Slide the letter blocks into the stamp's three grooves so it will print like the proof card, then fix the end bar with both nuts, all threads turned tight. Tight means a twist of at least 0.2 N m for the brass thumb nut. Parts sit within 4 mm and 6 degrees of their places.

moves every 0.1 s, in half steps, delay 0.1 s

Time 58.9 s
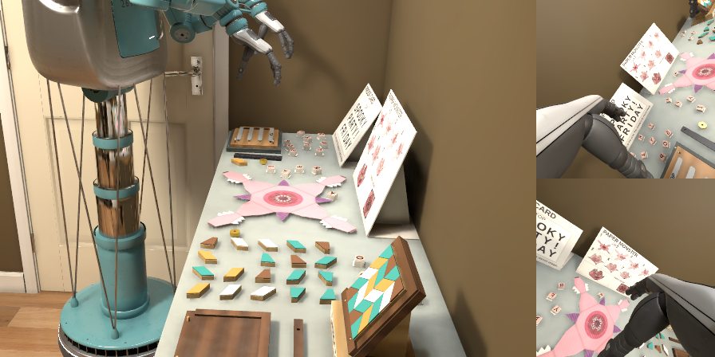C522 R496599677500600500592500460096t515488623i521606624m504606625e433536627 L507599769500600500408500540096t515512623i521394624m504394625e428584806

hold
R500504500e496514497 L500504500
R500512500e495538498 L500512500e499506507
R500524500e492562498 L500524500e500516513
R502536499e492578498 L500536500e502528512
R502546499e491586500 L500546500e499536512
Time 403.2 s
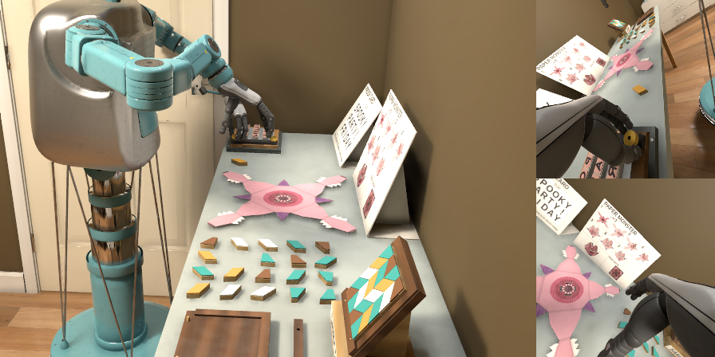C522 R489620619500600500600500495096t515488623i521606624m504606625e443574549 L477670763499600501430498571028t515475625i524432626m507432626e405585803

L501498493498442496500t500494500i500506500e447538490
L500500496497440499500t500499500i500506500m500506500
L501498502500442500500i500506500m500506500
L502500504502452499500i500506499m500501499e441588454
L501500502502472499500i500506500
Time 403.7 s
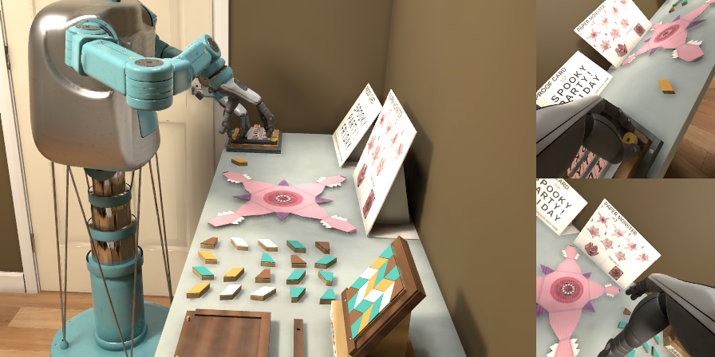C522 R489620619500600500600500495096t515488623i521606624m504606625e443574549 L477670762500600500404500529019t515474625i524441626m507437626e390601796

L500500500500502500500t500497500i500502500m499503499
L500502500500530500500t501493499m499506499
L498502501500550500500t501489497i499503498m500507498e556420540
L497502499500560500500t501489497m500506498
L498502501501562502500t500489497i499505498e578422526
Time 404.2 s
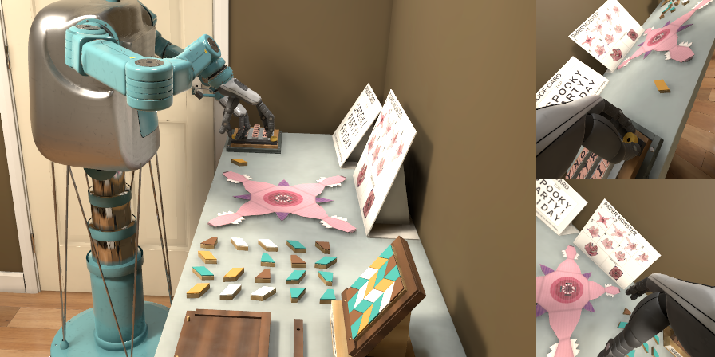C522 R489620619500600500600500495096t515488623i521606624m504606625e443574549 L477670762500600500416500554016t516472625i524443625m507439626e399589802

L500502504501564502500t499488497m500506498
L500500504500572500500
L501500502498578501500t498489497
L503500501498590501500
L503500501500604500500
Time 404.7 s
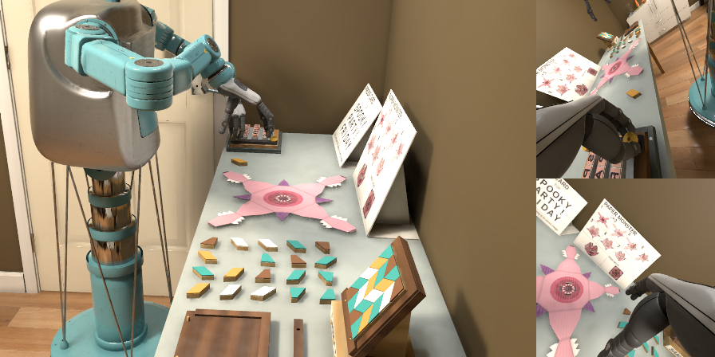C522 R489620619500600500600500495096t515488623i521606624m504606625e443574549 L476670763500600501468499595016t517471624i524442625m507439626e408595800

L504500498500614500500
L504500498500616500500
L505500497500592500500e575526466
L505500497501558502500t496489497
L505500497500528500500
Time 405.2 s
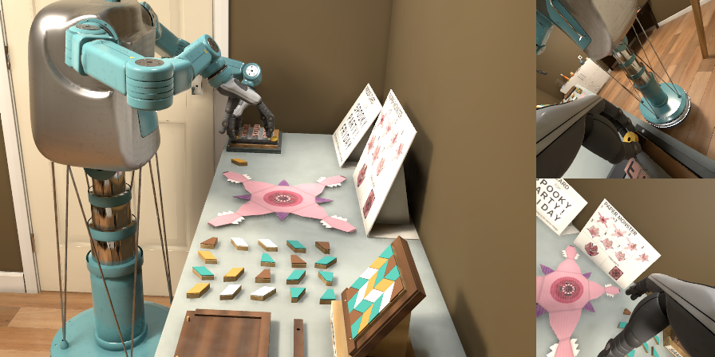C522 R489620619500600500600500495096t515488623i521606624m504606625e443574549 L476670763500600500550500587016t517472624i524442625m507439626e425605792

L507500496500510500500
hold
L506500494502502499500
hold
Lt495490497m499505498
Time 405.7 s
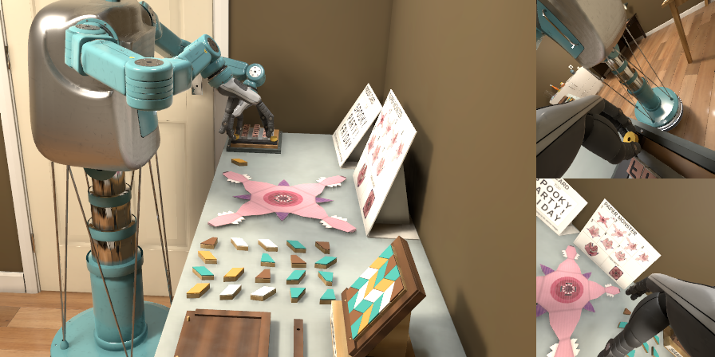C522 R489620619500600500600500495096t515488623i521606624m504606625e443574549 L476670763500600500554500584016t517472624i524442625m507439626e426606791

L507500496500494500500t498496499i499502499m500502499
L507500496500486500500t500501500i500499500m501500500
L507500496501454497500i500499500m500499500
L505502497501416497500t500502500i500499500m500499500
L503502501500392500500t500502500i500499500m500498500
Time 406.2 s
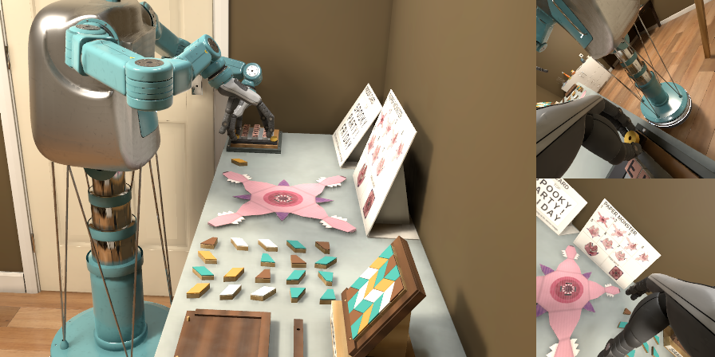C522 R489620619500600500600500495096t515488623i521606624m504606625e443574549 L477670763500600501523499597021t517474625i525439626m507437626e419603794

L503500501500386500500t500504500i500497500m500496500
L503500501500392500500t499505500i500491499m499493499e443420537
L502500499499402498500t498502500i499491499m499495499
L502500499499414498500t498493500i499505500m499506500
L501498497499438498500t499493500i499504500m500505500
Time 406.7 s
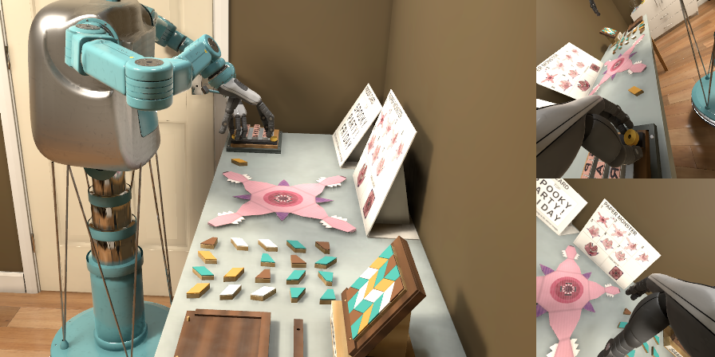C522 R489620619500600500600500495096t515488623i521606624m504606625e443574549 L477671764499600501436498577029t516476625i524432626m506432626e408583803

L500498496499460498500t499493500i500505500m500506500
L501500497499470498500t500497500i500506500m500506500
L501500497497472499500t500499500i500505500
L499500498498472501500i500506500m500506500
L498502496498472501500t502493499i499502499m500502499
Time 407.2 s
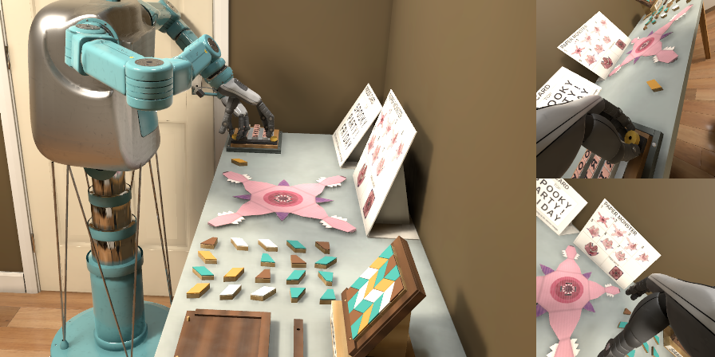C522 R489620619500600500600500495096t515488623i521606624m504606625e443574549 L477670763500600500416500554019t513474625i524439626m506440627e411574804

L497502499500472500500t503488497i499503498m500503497
L497500499500468500500t504484496i499504498m500504497
L500500500500460500500i499506498m500506497
L502500499500464500500t503488497
L502500499500492500500
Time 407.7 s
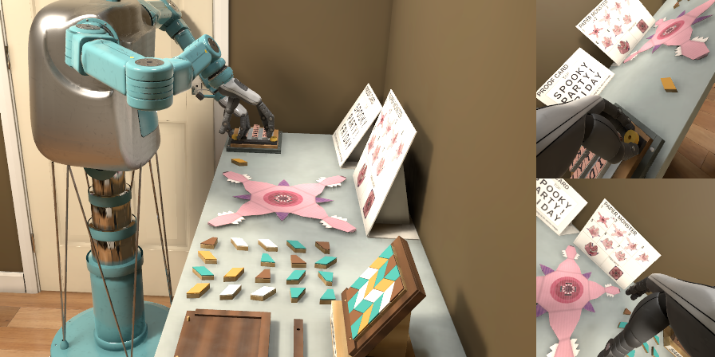C522 R489620619500600500600500495096t515488623i521606624m504606625e443574549 L477670763499600500404499527017t513471625i524439626m507439625e411574804

L502500499500520500500t504488497
L500500500500532500500
L499500498500530500500
L499500498500528500500
L500500500500528500500
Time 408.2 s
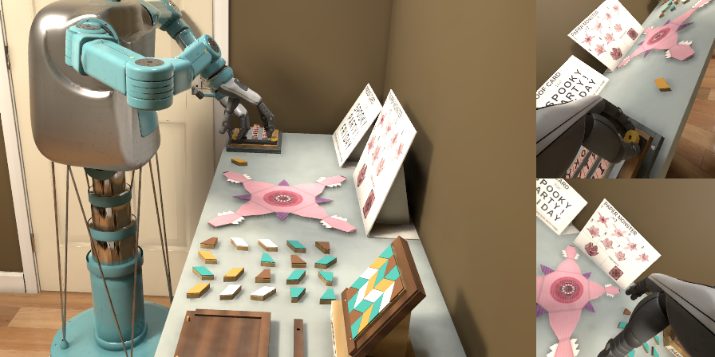C522 R489620619500600500600500495096t515488623i521606624m504606625e443574549 L477670763499600501412499548017t515472625i524439626m507440625e412574804

L500500500500530500500
L500500500500530500500
L500500500500530500500
L500500500500538500500t500487497i499507498m499505498
L500500500500558500500e476570490
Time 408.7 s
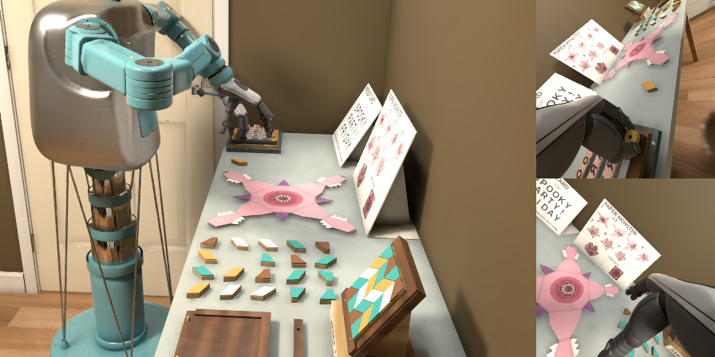C522 R489620619500600500600500495096t515488623i521606624m504606625e443574549 L477670763499600501430499571017t516471625i524438626m507440625e410579804

L498500501500574500500
L498500501500586500500
L500500500500600500500
L500500500500612500500
L500500500500616500500
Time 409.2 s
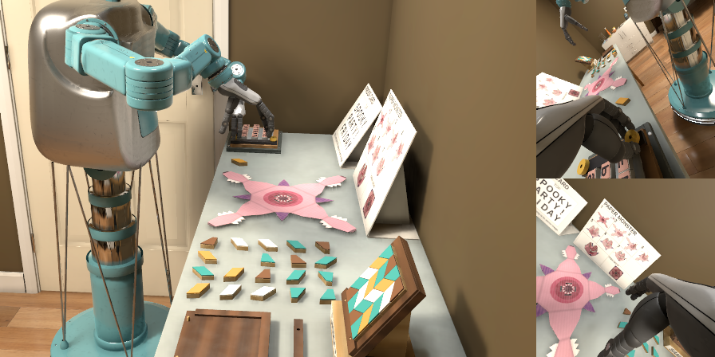C522 R489620619500600500600500495096t515488623i521606624m504606625e443574549 L477670763500600500505500600017t515471625i524438626m506440625e415601796

L501500502503596501500t500494499i499504499m500502499
L501500502503564501500t500501500i500501500m500500501
L502500504503524501500i500499500m500499500
L502500504502490499500t499502500i500499500m500498500
L499502503502452499500t500502499i500498499m500498499
